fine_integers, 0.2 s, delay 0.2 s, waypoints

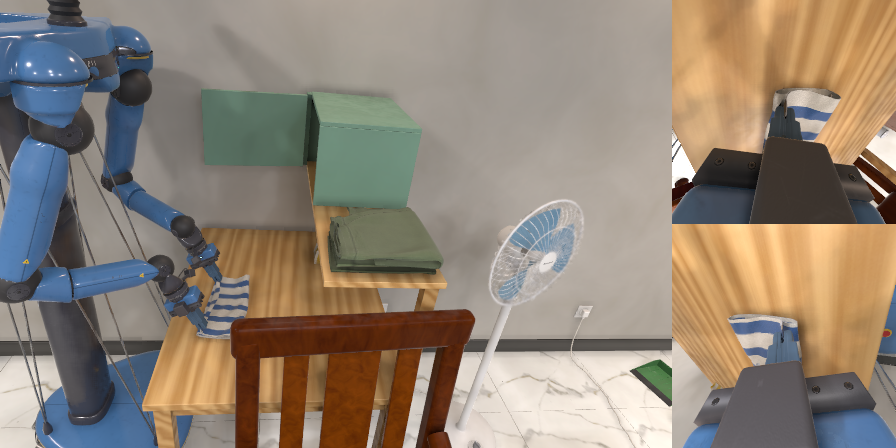R 315 -128 31, 46 -1 -89, -89 2 -46, 3. L 327 110 30, 47 -2 -88, 88 -3 47, 3. Base. Camera 528 -1119 932, 14 87 -47, 99 -10 10
31491,-12771,3093,-19328,19786,-4894,253,32689,11050,3050,19775,19152,4742,257,0,0,0

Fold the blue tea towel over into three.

31073,-12930,3293,-20200,20686,-3468,1853,32291,11090,3250,20768,19949,3372,1857,36,-57,-2
